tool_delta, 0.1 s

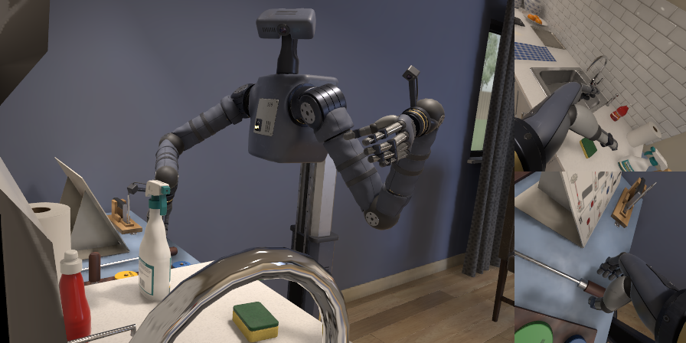R -298 469 1298, 14 97 -20, -49 24 84, 50, tips 15 14 124, 21 79 125, 4 80 125, -12 81 122, -27 82 109. L 203 66 814, -94 34 -9, -11 -4 99, 96, tips 15 12 123, 21 -106 124, 4 -106 125, -13 -107 122, -28 -104 102. Base. Camera 535, 1 17 99, 100 -7 0

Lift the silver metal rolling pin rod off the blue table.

R499499517489500502499t500500500i500500500m500500500r500500500l500500500 L500499500 B500500500
